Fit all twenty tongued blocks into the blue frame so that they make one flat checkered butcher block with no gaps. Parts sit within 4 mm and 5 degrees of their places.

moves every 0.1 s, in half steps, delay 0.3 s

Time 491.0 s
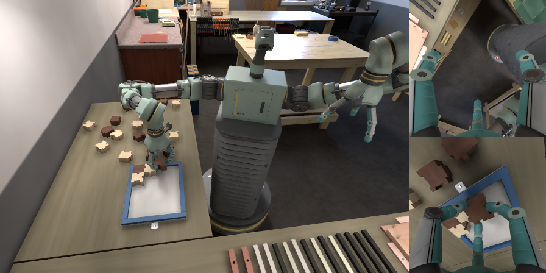C540 R459659399499600500561501420043t500469647i522512646m472517647e423614457 L623603395500600500402500520142t500582647i571459647m429459647e679574425

hold
hold
R500502502
R498508502502500498500
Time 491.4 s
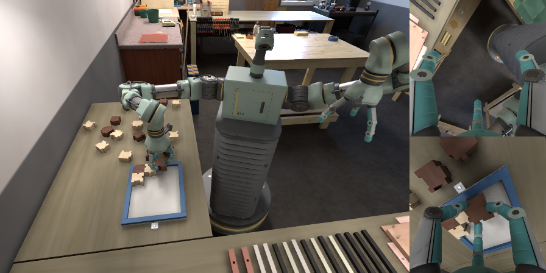C540 R459660399499600500561501420043t500469647i522512646m472517647e423615457 L623603395500600500402500520142t500582647i571459647m429459647e679574425

R498516502
R498524500e500508498
R498530500e500512498
R500532502e500514498
R500526502e500514498
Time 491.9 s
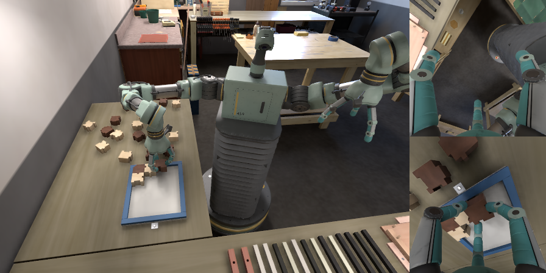C540 R459661399499600500561501420043t500469647i522512646m472517647e423616457 L623603395500600500402500520142t500582647i571459647m429459647e679574425

R500518502e500506500
R500510502e500502500
R500510502500498500500e500508498
Re500510498
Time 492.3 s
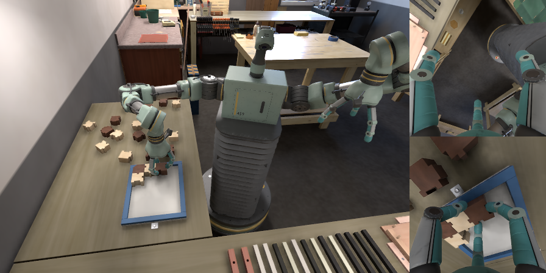C540 R459666398499600501560501420043t500469647i522512646m473517647e423618457 L623603395500600500402500520142t500582647i571459647m429459647e679574425

hold
hold
hold
R498504502t500507498i496497499m508492498
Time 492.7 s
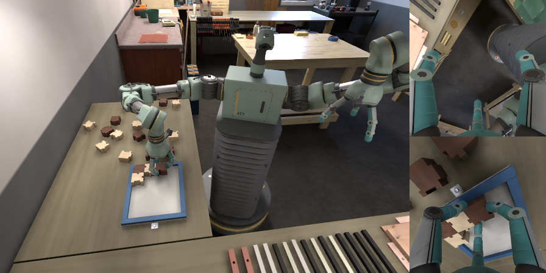C540 R459666398499600500561501421043t500469647i522512646m472517647e423618457 L623603395500600500402500520142t500582647i571459647m429459647e679574425

R498500502t500501500i499500500m501500500
R498498502t500499500i501501500m499501500
Rt500498500i502501500m498501500
R500492502t500496500i503502500m497501500
R500484502t500492500i511506500m493503500
R500476502
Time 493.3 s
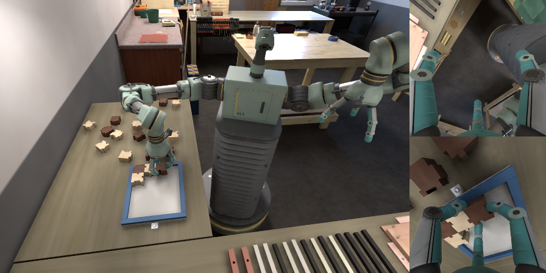C540 R459666398499600501561501421046t500468647i523513646m471519647e423618457 L623603395500600500402500520142t500582647i571459647m429459647e679574425

R500476502t500497500m498500500
Ri503502500
R502492502
hold
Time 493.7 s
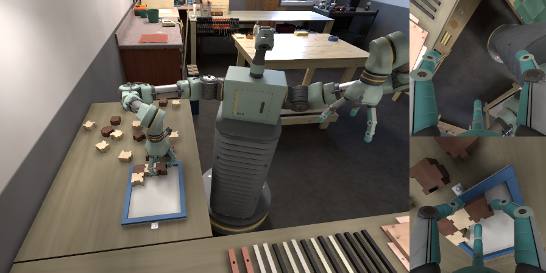C540 R458664398499600501561501421062t500460647i532518647m465521647e423617457 L623603395500600500402500520142t500582647i571459647m429459647e679574425

hold
R500492502
R500486502
R498474506500496500500
R495468514500486500500
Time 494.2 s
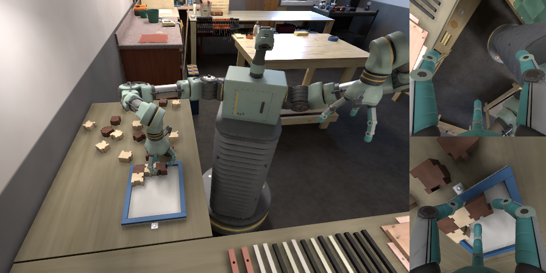C540 R459663399499600501561501421062t500460647i534519647m466520647e423616457 L623603395500600500402500520142t500582647i571459647m429459647e679574425

R484470529500466500500
R473478546500444500500
R462486564500426500500
R457494573500414498500
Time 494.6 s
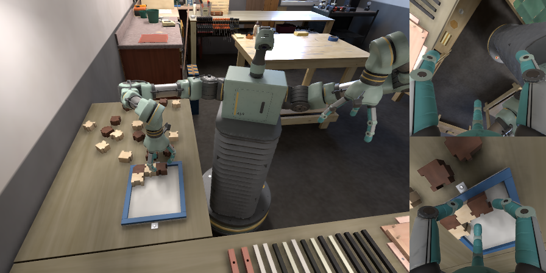C540 R458659400499600501565501424062t500460647i534519647m466520647e423614458 L623603395500600500402500520142t500582647i571459647m429459647e679574425

R455502577500408498500
R457512573500410498500
R464520564500422500500
R473524548500440500500
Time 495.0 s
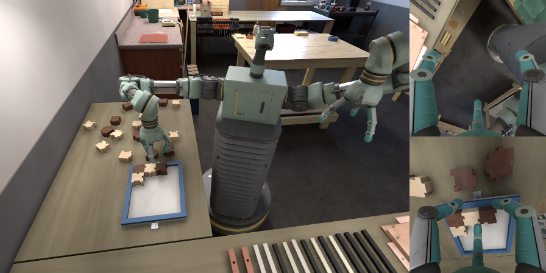C540 R451657410500600500591500458062t500460647i534519647m466520647e420612468 L623603395500600500402500520142t500582647i571459647m429459647e679574425

R484520531500462500500
R493514516
hold
hold
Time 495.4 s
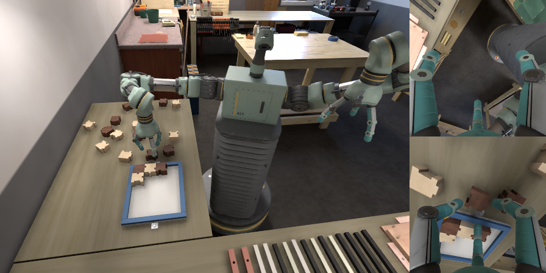C540 R445660420500600500600500500062t500460647i534519647m466520647e417615482 L623603395500600500402500520142t500582647i571459647m429459647e679574425

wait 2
R502502502
R502508502
R502518502500498502500
R502526502
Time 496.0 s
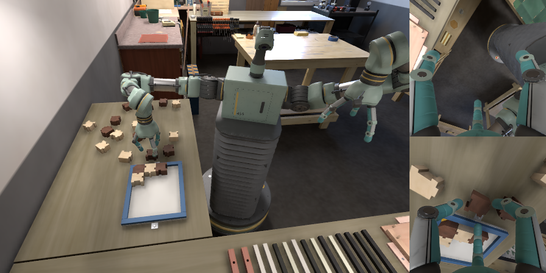C540 R445662421500600500600500505062t500460647i534519647m466520647e417616484 L623603395500600500402500520142t500582647i571459647m429459647e679574425

R502526502
R502520502500500500500
hold
hold
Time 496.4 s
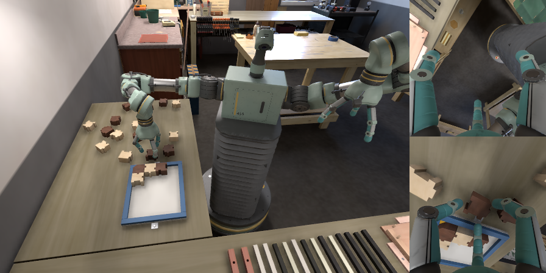C540 R445665421500600500600500506062t500460647i534519647m466520647e417617484 L623603395500600500402500520142t500582647i571459647m429459647e679574425

hold
Rt500505499i497498500m504497499
Rt500513499i490494500m511493499
Rt500513500i490494500m511494500
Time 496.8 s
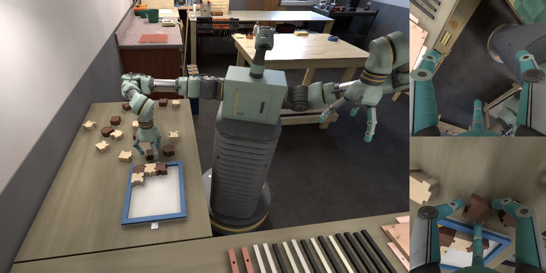C540 R445668421500600500600500506062t500460647i534519647m466520647e417617485 L623603395500600500402500520142t500582647i571459647m429459647e679574425

Rt500512500i490494500m511494500
Rt500512500i501502499m499502499
Rt500503498i492497497m507497497
Rt500505496i486493494m513493494
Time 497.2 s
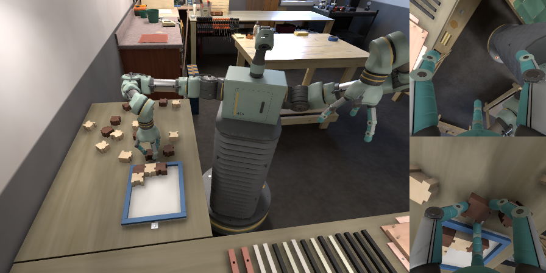C540 R445668421500600500600500506046t500472647i529515647m472515648e417617485 L623603395500600500402500520142t500582647i571459647m429459647e679574425

Rt500505496i481489493m519489493
Rt500507497i482492494m518492494
Rt500508497m518494494
Ri483494495m517495494
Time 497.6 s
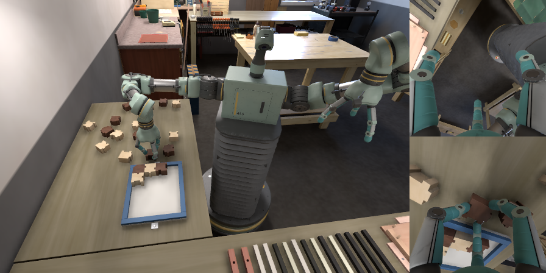C540 R445668421500600500600500506043t500475646i528515646m472514646e417617485 L623603395500600500402500520142t500582647i571459647m429459647e679574425

hold
hold
R500494502
R500486502i482495494
R500470500
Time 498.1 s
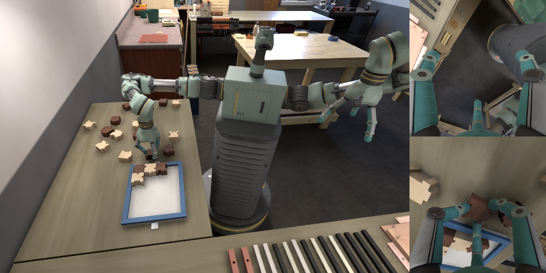C540 R445668421500600500600500506042t500475646i528514647m473514646e417617485 L623603395500600500402500520142t500582647i571459647m429459647e679574425

R500452498500496500500
R501440484500484500500
R498436468500466500500m518495494
R496446446502444500500e510462443
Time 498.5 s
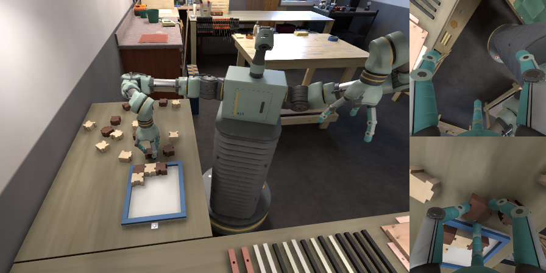C540 R445665421500600500600500506042t500475645i528514647m473514646e417617485 L623603395500600500402500520142t500582647i571459647m429459647e679574425

R495460427502426500500e515458429
R494478415502414500500
R492488409500408500500
R492494409500404500500
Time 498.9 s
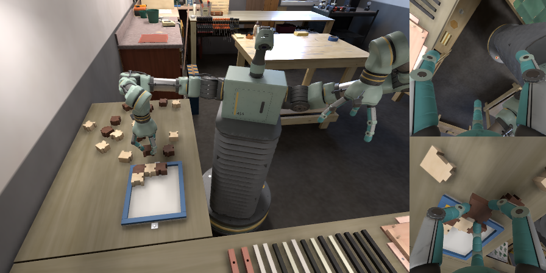C540 R444656414500600501596500527042t500476645i528515647m473514647e418613479 L623603395500600500402500520142t500582647i571459647m429459647e679574425

R492496409500404500500
R492498409500404500500
R492498409500406500500t500506498i482496494m518496494
R492500411500406500500
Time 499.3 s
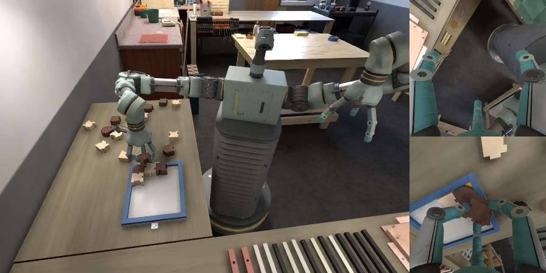C540 R443654399500600502569499573042t500476645i528515647m473514647e421607466 L623603395500600500402500520142t500582647i571459647m429459647e679574425

R494504413500410500500
R495510425500422500500
R496514444498440498500
R496514468498462500500
